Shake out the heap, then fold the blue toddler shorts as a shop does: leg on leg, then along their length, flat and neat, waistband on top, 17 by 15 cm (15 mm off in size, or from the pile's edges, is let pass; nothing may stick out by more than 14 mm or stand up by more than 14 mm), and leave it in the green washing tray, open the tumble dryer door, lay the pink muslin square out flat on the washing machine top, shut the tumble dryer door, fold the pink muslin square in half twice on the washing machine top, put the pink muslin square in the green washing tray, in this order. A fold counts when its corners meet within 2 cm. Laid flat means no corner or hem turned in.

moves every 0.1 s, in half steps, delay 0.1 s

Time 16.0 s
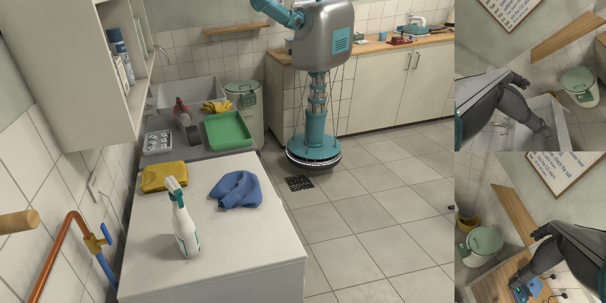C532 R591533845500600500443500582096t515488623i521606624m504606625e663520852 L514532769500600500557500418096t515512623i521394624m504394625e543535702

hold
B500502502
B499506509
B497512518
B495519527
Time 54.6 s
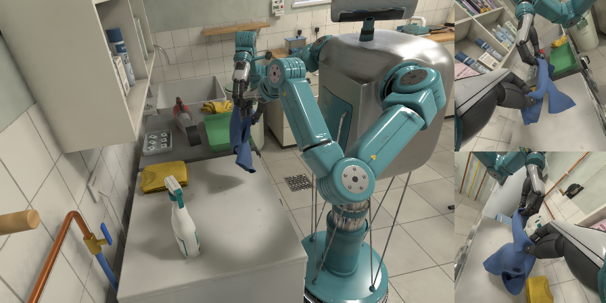C532 R502596481495599485466484407000t517555622i522571625m504565626e525602560 L509596441490599513563517424000t513451623i518437626m504435625e551600367

hold
hold
hold
hold
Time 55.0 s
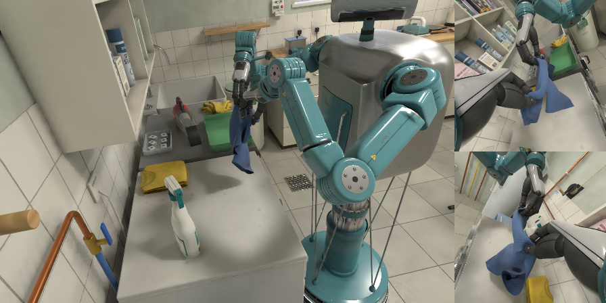C532 R502596481495599485466484407000t517555622i522571625m504565626e525602560 L509596441490599513563517424000t513451623i518437626m504435625e551600367

hold
hold
hold
hold
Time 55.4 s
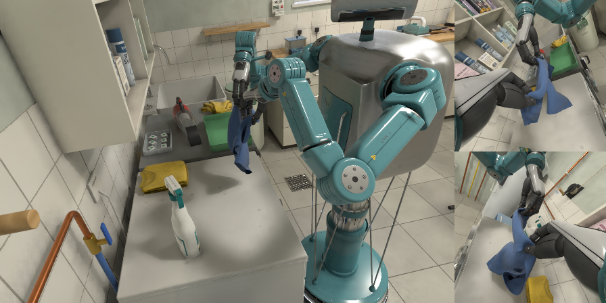C532 R502596481495599485466484407000t517555622i522571625m504565626e525602560 L509596441490599513563517424000t513451623i518437626m504435625e551600367

hold
hold
hold
hold
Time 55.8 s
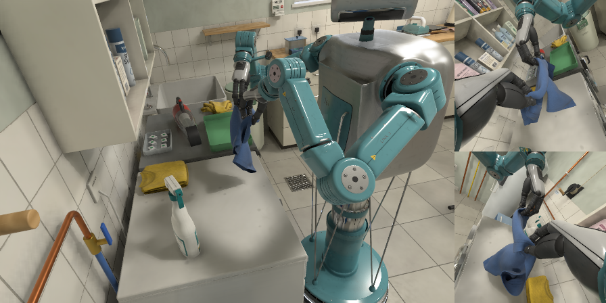C532 R502596481495599485466484407000t517555622i522571625m504565626e525602560 L509596441490599513563517424000t513451623i519437626m504435625e551600367

hold
hold
hold
hold
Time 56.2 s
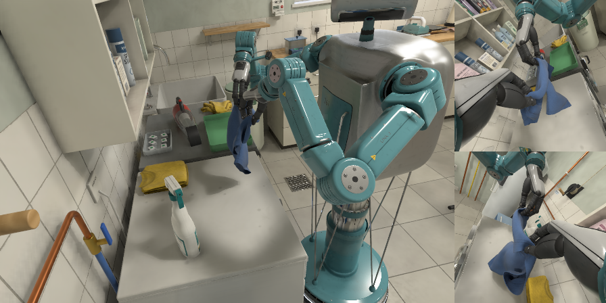C532 R502596481495599485466484407000t517555622i522571625m504565626e525602560 L509596441490599513563517424000t513451623i519437626m504435625e551600367

hold
hold
hold
hold
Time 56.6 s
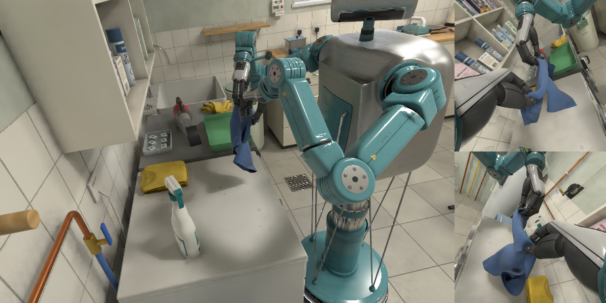C532 R502596481495599485466484407000t517555622i522571625m504565626e525602560 L509596441490599513563517424000t513451623i518437626m504435625e551600367

hold
hold
hold
hold
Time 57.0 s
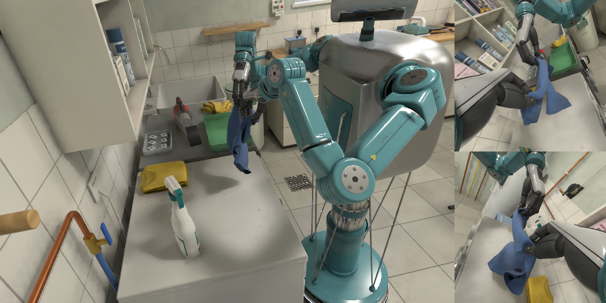C532 R502596481495599485466484407000t517555622i522571625m504565626e525602560 L509596441490599513563517424000t513451623i518437626m504435625e551600367

hold
hold
hold
hold
